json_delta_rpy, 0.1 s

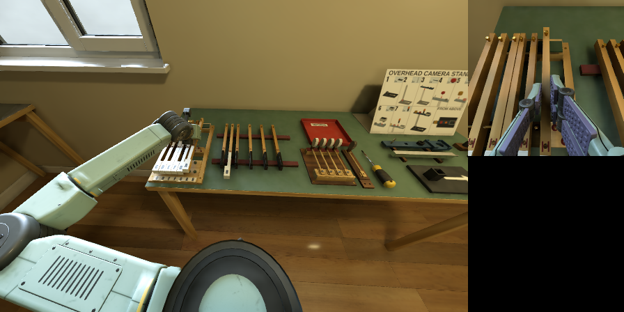R 791 157 71, 71 -4 -70, -6 -100 -1, 12. Camera 236 -2 517, 69 -1 -73, -2 -100 0

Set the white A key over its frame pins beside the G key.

{"arm": {"position": {"x": 0.2, "y": 0.2, "z": -2.2}, "grip": 0.06}}
